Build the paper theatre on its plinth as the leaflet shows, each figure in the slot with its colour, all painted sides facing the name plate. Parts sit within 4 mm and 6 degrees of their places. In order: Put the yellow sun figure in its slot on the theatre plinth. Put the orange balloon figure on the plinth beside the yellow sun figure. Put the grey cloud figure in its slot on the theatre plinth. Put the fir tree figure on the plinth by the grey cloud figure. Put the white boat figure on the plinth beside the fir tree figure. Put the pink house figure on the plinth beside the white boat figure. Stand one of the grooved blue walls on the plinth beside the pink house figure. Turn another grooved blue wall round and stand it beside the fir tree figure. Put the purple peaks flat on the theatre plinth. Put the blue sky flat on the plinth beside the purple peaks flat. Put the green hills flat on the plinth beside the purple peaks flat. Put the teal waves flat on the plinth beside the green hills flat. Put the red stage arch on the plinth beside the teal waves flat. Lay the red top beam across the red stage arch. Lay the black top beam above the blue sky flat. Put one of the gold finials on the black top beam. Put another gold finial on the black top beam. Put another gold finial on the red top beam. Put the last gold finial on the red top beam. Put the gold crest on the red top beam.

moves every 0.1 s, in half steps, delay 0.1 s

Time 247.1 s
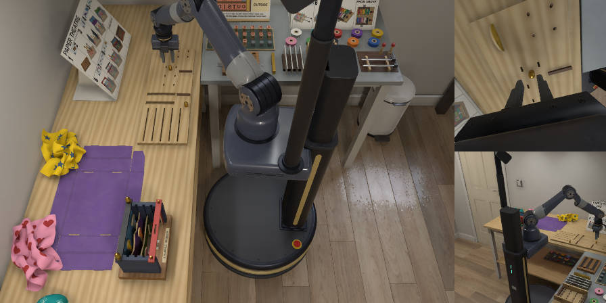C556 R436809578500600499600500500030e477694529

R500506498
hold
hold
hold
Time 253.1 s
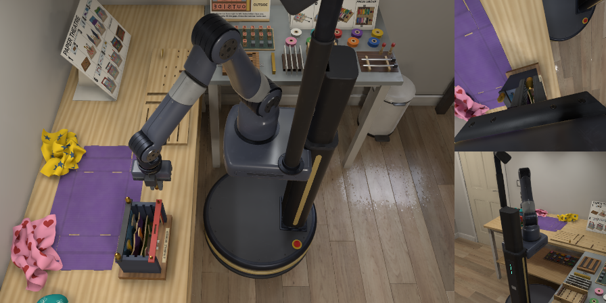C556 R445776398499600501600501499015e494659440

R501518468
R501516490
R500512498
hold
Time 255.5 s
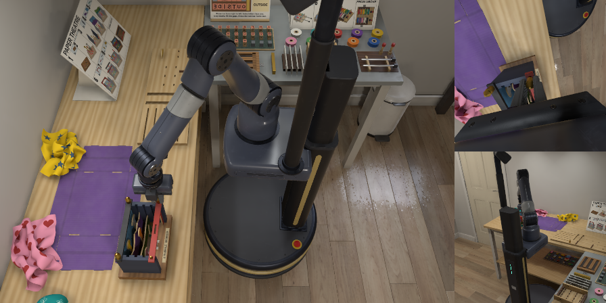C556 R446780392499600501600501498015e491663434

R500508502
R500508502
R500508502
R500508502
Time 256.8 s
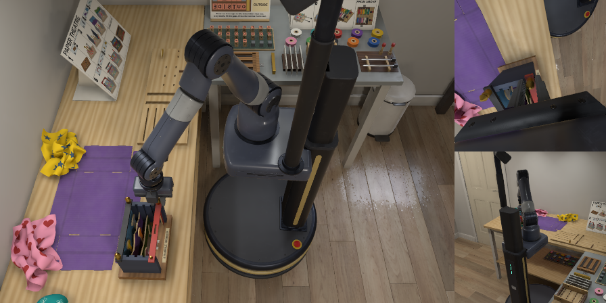C556 R446784392499600501600501498023e490665432

hold
R500484502
R502468502
R502454502
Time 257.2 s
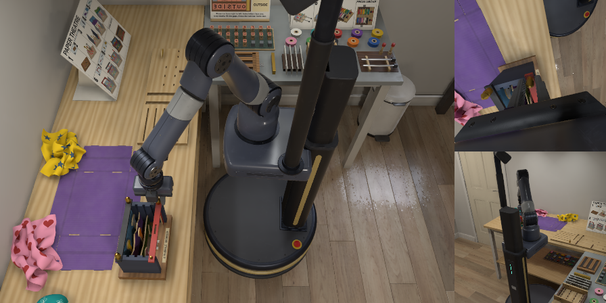C556 R446781392499600501600501498023e490664433

R503444506
R505444524
R505454550500500500507
R507472584
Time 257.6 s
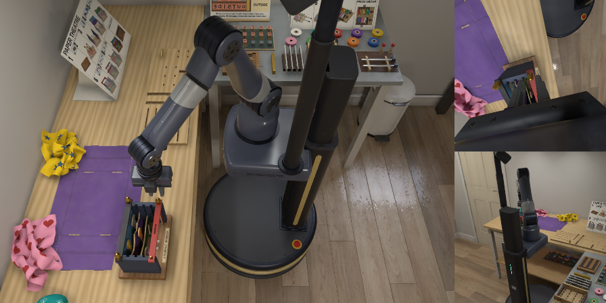C556 R446770395499600501600501498023e496659438

R510490610
R513504621
R513512623
R511518625
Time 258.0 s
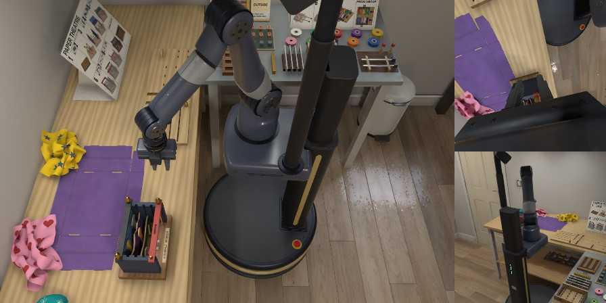C556 R449769418499600500600501498030e502654450

R511522625
R511524624
R511526624
R511530622
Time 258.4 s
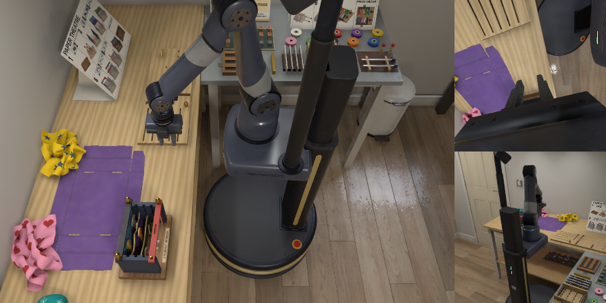C556 R451774445499600500600501499030e505652460

R511532624
R511534624
R511536622
R511538622
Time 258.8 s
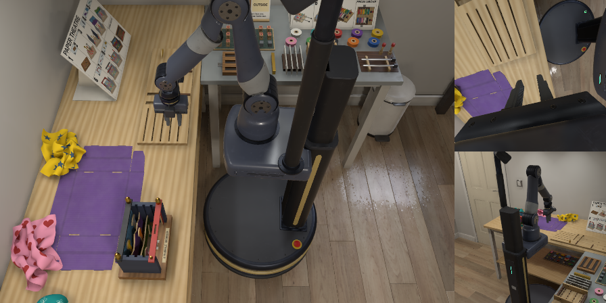C556 R454781472499600499600501498030e502652468

R511540622502500498500
R509544622
R509546618
R510550616
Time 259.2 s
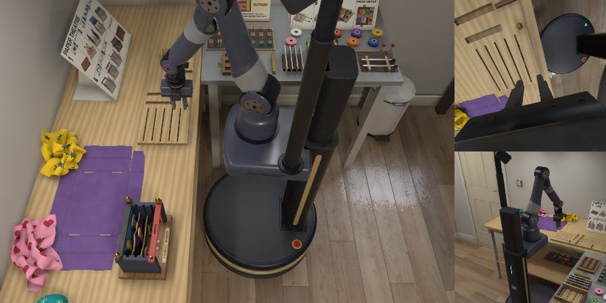C556 R456790498500600499600500498030e494656481

R510556610502498500500
R508558594
R506556572
R503548544
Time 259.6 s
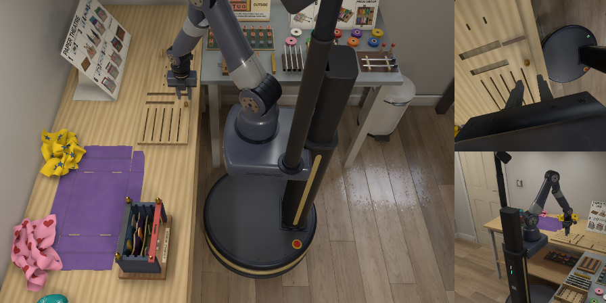C556 R458802519500600499600500499030e486664498

R502538518
R501524506
R500514502
R500506500
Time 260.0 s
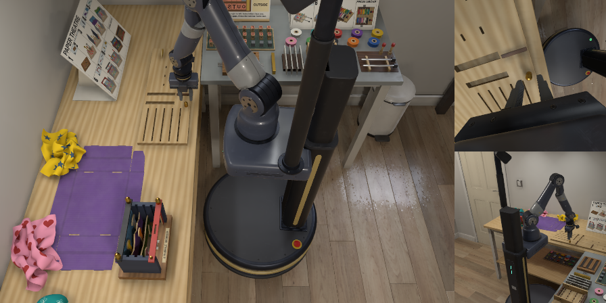C556 R459809523500600499600500499030e481671505

hold
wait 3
R502500498
hold
R500500498
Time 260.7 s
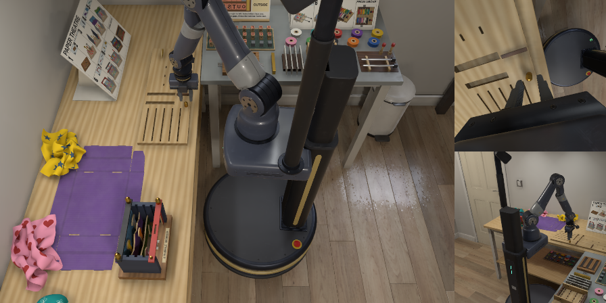C556 R459810523500600499600500499030e480671506

hold
hold
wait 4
R500514498
R498530498
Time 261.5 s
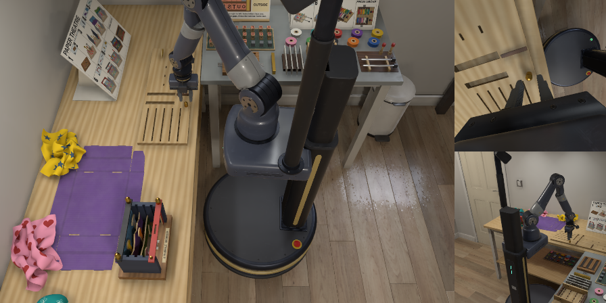C556 R458810523500600500600500499030e480671506

R496536500
R500532500
R502524500
R502514500
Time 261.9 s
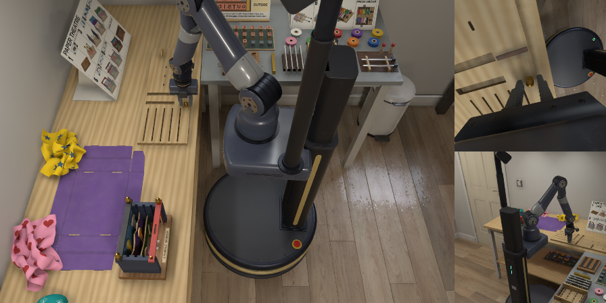C556 R458818523500600499600500499030e476677509

hold
R500500500
R500500500500500500470
hold
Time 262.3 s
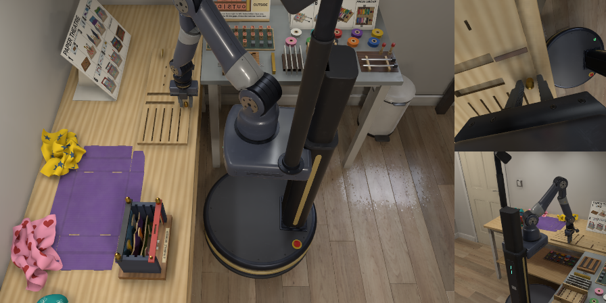C556 R458819523500600499600500499030e474678510

hold
hold
hold
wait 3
R502484500
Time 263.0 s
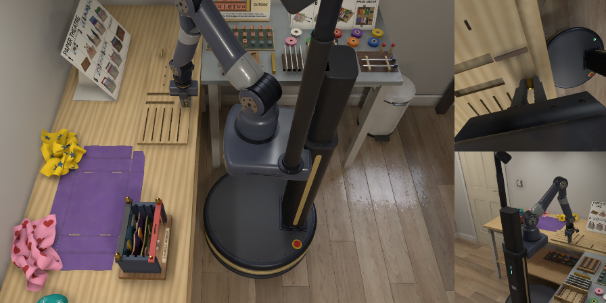C556 R458819523500600499600500499015e474679510

R502468496
R502454478
R499444452
R496440422
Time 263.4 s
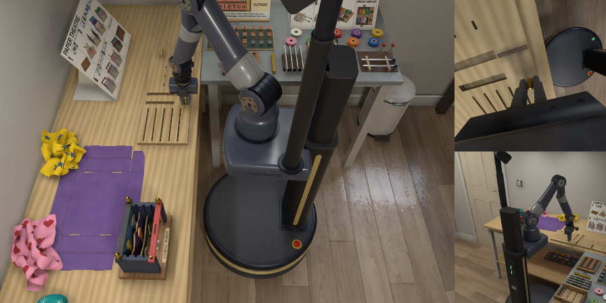C556 R458813521500600499600500499015e478673506

R493442398
R492446386
R493450382
R493454380
